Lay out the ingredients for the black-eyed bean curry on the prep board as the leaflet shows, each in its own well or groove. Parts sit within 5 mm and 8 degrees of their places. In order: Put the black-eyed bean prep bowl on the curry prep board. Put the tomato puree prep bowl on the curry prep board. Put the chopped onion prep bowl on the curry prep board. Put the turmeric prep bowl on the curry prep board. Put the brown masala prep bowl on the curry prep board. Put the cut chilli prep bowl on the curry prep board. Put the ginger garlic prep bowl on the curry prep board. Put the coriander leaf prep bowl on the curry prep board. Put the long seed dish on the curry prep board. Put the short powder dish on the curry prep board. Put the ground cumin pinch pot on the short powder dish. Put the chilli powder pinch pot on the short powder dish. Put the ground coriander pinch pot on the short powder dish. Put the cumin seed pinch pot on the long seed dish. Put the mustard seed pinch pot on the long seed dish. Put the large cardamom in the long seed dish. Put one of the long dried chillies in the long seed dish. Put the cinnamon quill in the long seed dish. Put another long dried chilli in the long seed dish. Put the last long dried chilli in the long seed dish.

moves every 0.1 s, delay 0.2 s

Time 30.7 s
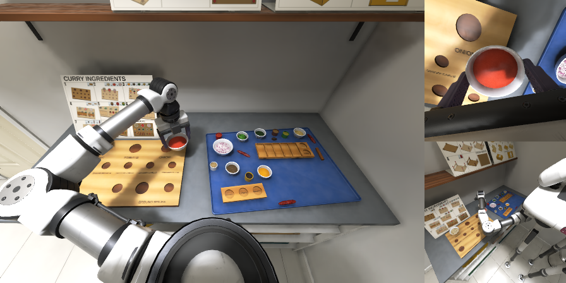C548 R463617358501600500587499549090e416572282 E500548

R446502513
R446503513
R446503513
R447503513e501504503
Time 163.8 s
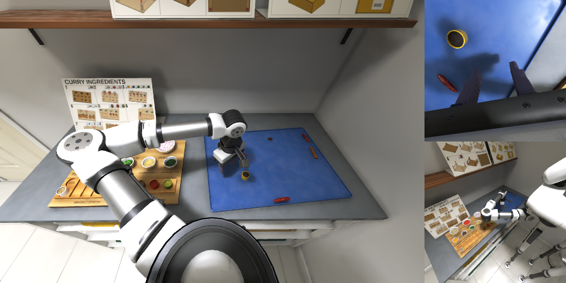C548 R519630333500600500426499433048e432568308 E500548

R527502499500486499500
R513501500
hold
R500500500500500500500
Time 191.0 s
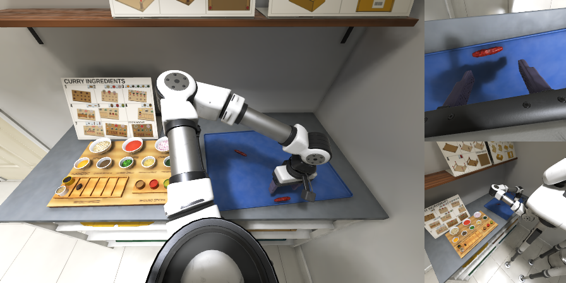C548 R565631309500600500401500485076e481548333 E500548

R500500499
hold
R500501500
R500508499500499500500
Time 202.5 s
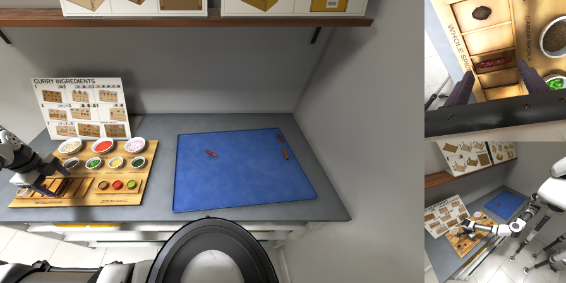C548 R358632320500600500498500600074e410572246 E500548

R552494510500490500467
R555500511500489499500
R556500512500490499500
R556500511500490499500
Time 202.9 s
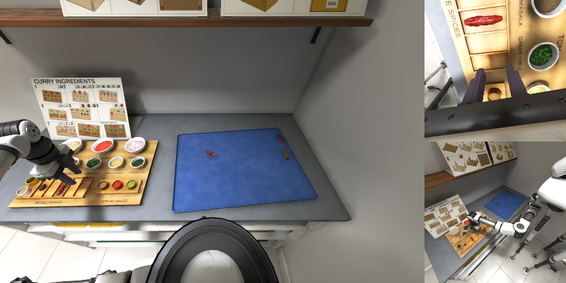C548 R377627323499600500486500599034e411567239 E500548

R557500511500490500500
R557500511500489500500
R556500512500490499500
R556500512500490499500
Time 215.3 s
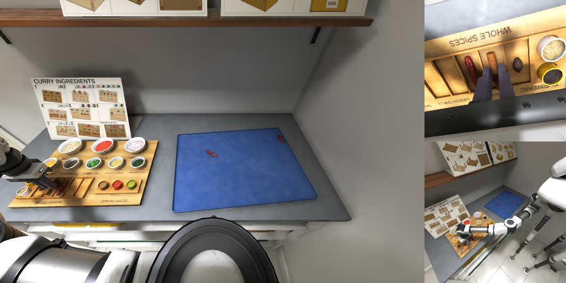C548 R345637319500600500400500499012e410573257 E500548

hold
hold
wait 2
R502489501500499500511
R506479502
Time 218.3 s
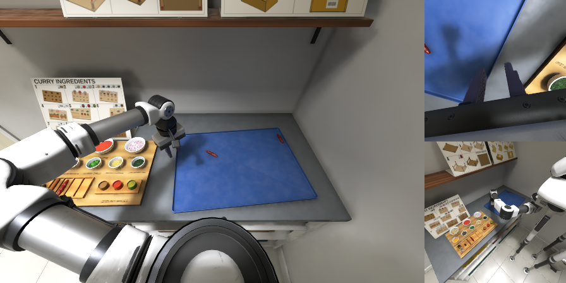C548 R465628351500600500427500431032e417553276 E500548

R554504515501490499500e522505542
R550504514501491499500
R539503511500493500500
R527501508500496500500
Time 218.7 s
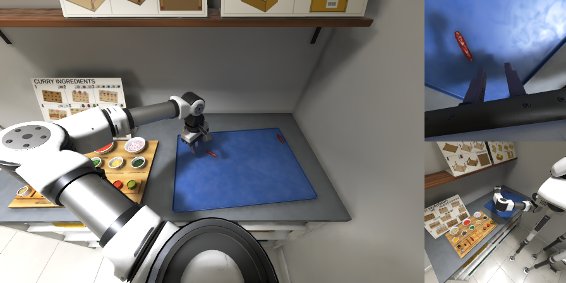C548 R488630357500600500438500421032e426552294 E500548

R513500504
R504500501
R500500500500499500500
hold
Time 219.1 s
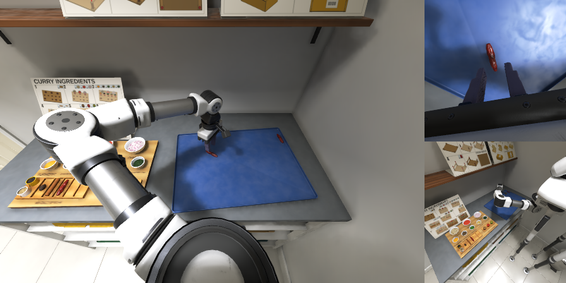C548 R500630361500600500444500417032e432553304 E500548

hold
R502508501
R503517502
R503525502
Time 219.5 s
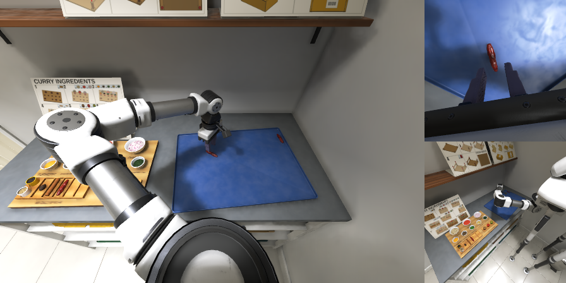C548 R500630361500600500445500417032e432553304 E500548

R502527502
R501524501
R500519500501500500500
R500511500
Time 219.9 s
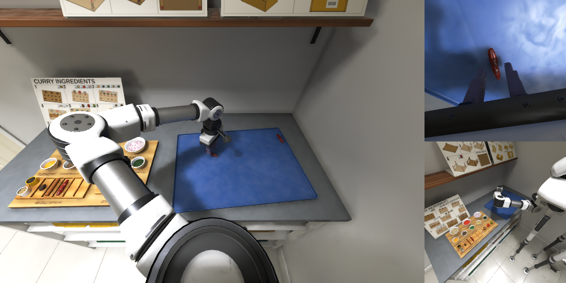C548 R501639362500600500445500417032e433558307 E500548

hold
hold
R500499500500500500478
hold
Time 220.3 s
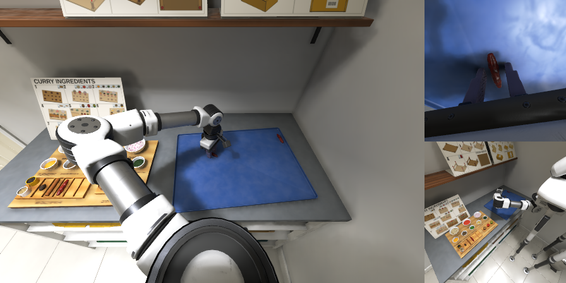C548 R501645362500600500445500417032e433560308 E500548

hold
hold
hold
hold
hold
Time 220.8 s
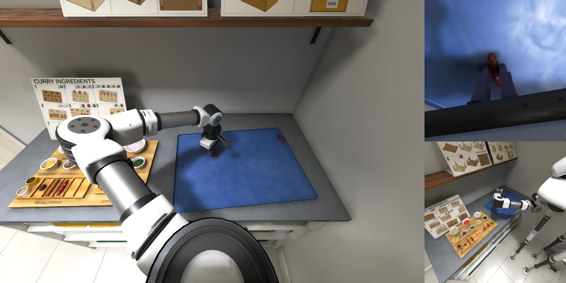C548 R501644362500600500445500417015e433560307 E500548

hold
R500491500500500500495
R500479500
R496465499500501500500
R490459497500502500500
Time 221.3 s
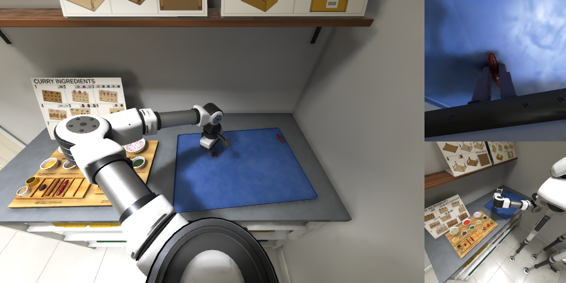C548 R501642362500600500445500417014e433559307 E500548

R475465492500505500500
R460478486499508500500
R450490483499510500500
R447497483499511500500e475505458
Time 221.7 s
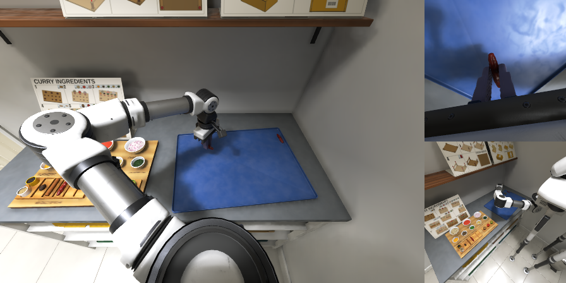C548 R494628360500600501440501420014e430551301 E500548

R446500483500511500500
R446501483500511500500
R446501482500511500500
R447500482499511500500
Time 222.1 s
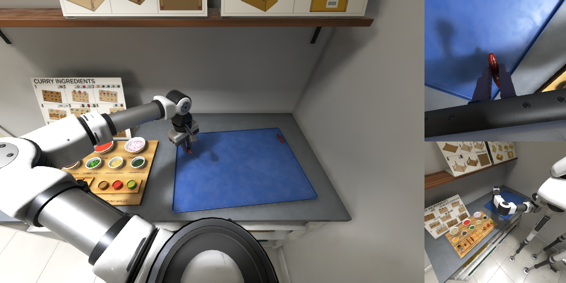C548 R472626353500600501429501430014e420552283 E500548

R447500482499510500500
R447500483500510500500
R446501483500511501500
R447500482500511501500
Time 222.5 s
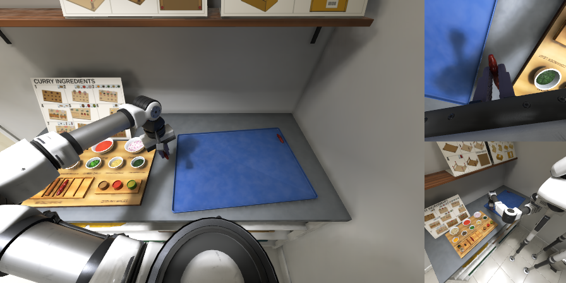C548 R450626346501600500419501442012e414554265 E500548

R447500482500511500500
R447501482500511500500
R447501482500511500500
R447502483499511501500
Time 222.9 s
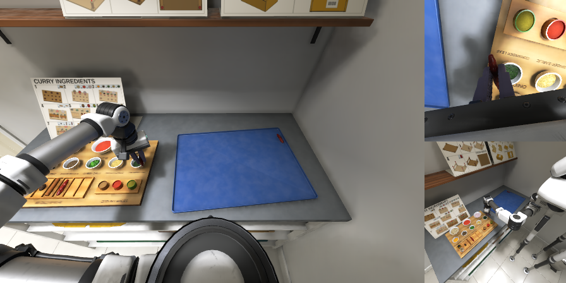C548 R428626339501600501410501455012e412556251 E500548

R447502483499510501500
R447503482500510500500e499511485
R447503482500511500500
R447503482500511500500
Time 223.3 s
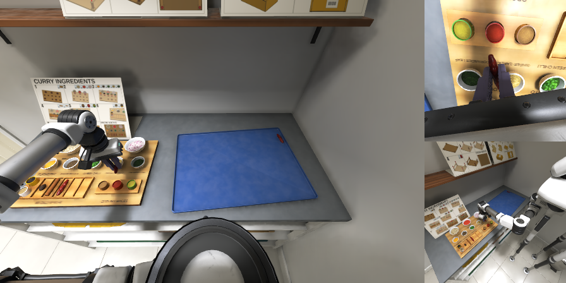C548 R406627332500600500405500469012e412558243 E500548

R448503483500511501500
R448504483500511501500
R450505483500510500500
R454504484500509500500
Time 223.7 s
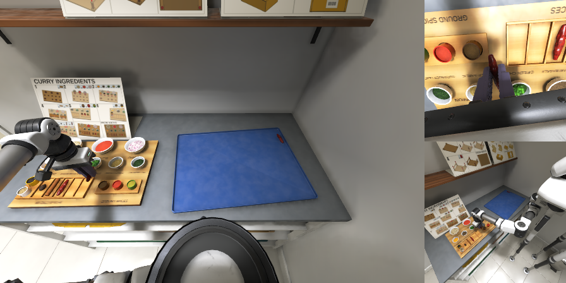C548 R384628325500600500401500485012e411563239 E500548

R465503488500508500500
R476502492500506501500
R488502497
hold
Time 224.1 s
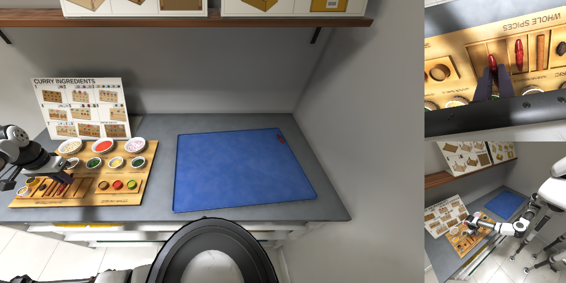C548 R366629319501600500400501498012e411566240 E500548

R500500500
hold
R500501500
R502508501
R503516501
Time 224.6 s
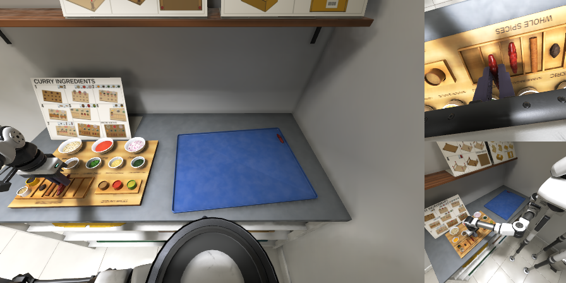C548 R364630319500600500400500499012e411566241 E500548

R503519501
R501516501
R501510500
R500504500
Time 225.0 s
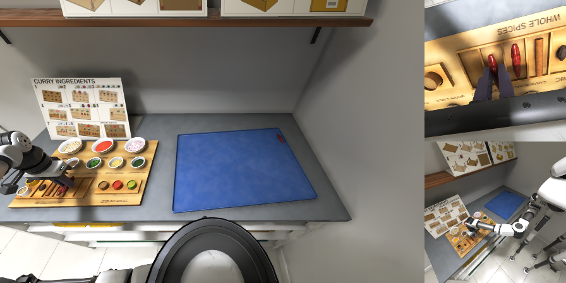C548 R365635319500600500400500499012e411569241 E500548

hold
hold
R500500500500500500512
hold
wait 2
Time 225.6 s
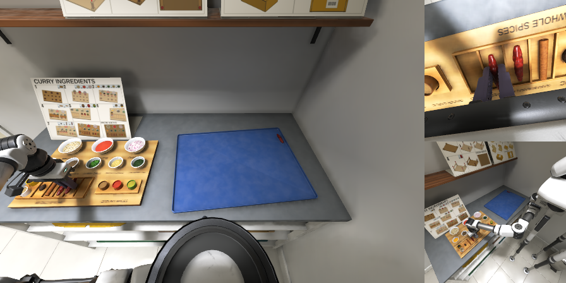C548 R365637319500600500400500499012e411570241 E500548

hold
hold
hold
hold
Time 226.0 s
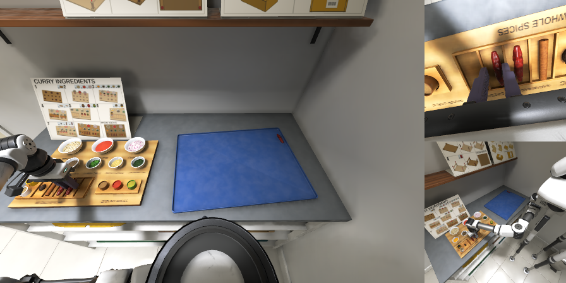C548 R365637319500600500400500499024e411570241 E500548

R498500499
R496500499500500500485
R496500499
hold
hold
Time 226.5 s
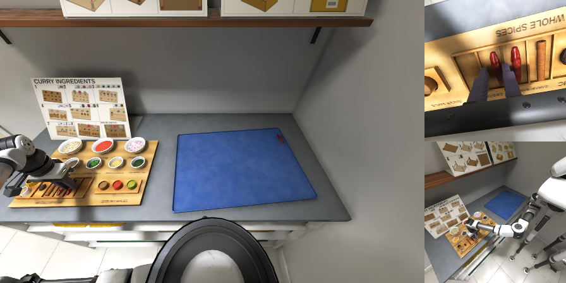C548 R364637319500600500400500499024e410570241 E500548

hold
hold
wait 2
R502501501
R504501501499500500517
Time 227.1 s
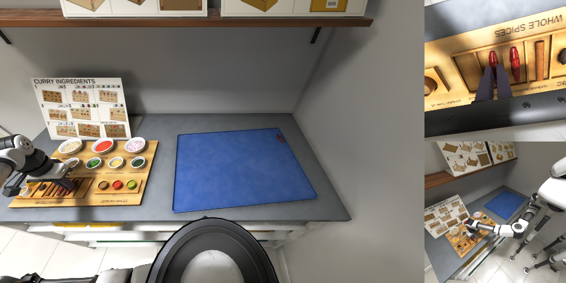C548 R364637319500600500400500499007e410570241 E500548

hold
hold
hold
hold
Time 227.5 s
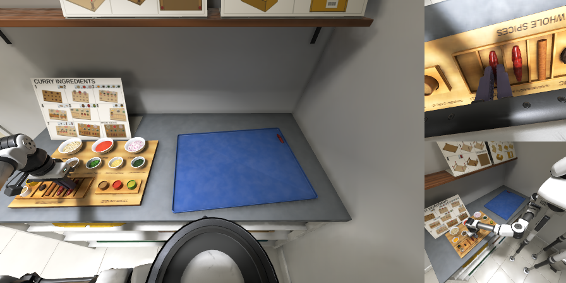C548 R365637319500600500400500499010e410570241 E500548

hold
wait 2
R502490501501501500540
R506479502501501500540
R520474506500504500540
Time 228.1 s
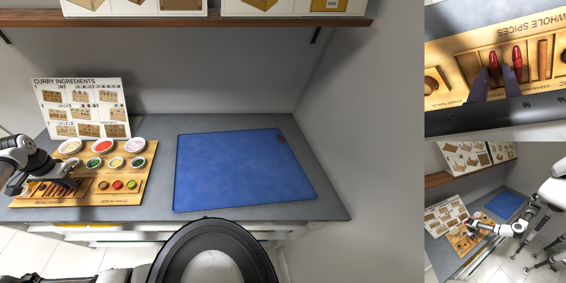C548 R365637319500600500400500499024e410570241 E500548

R536477511500506500540
R548486516500509500539
R553495517500510500500
R555499518500510500500
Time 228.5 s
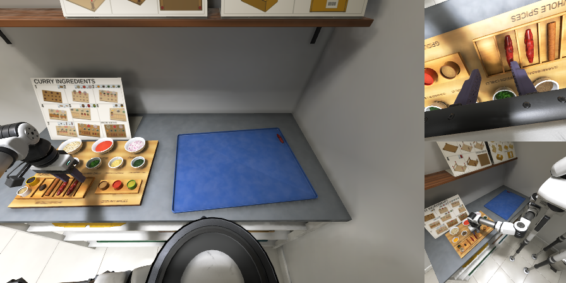C548 R376628322500600500400499505058e411564239 E500548

R556500518500510500500
R557500518500510499500e499501508
R557500517500511499500
R556500517500511499500
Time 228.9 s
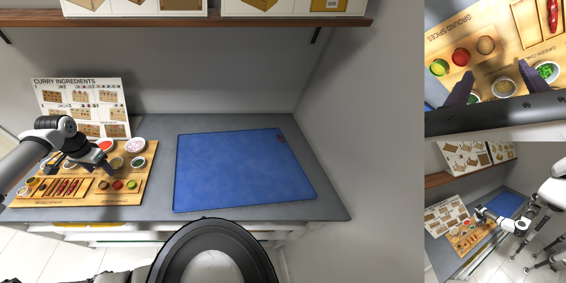C548 R399627329499600500402499520076e412561239 E500548

R556500518500510500500
R556500518500510500500
R556500518500510499500
R556500517500511499500
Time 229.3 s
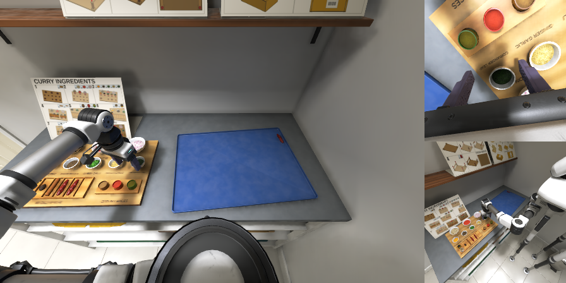C548 R422627336499600500406499535076e411561245 E500548

R557500517500511499500
R557500517500510500500
R557500518500510500500
R556500518500510499500
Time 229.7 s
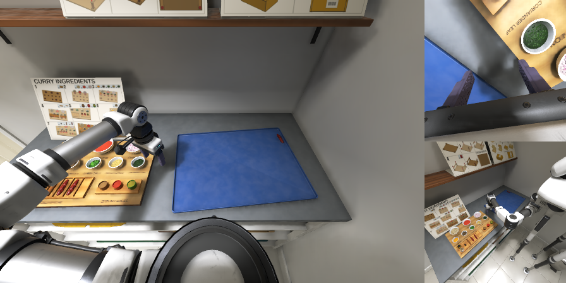C548 R446627343500600500413500549076e412560257 E500548

R556500518500510499500
R557500517500510500500
R557500517500511500500
R557500517500511499500
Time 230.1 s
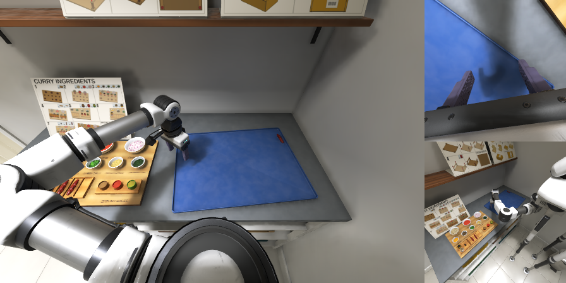C548 R469627350500600500420500561076e415559275 E500548

R556500517500510499500
R556500517501510500500
R556501517501510500500e531505545
R557501517500511500500
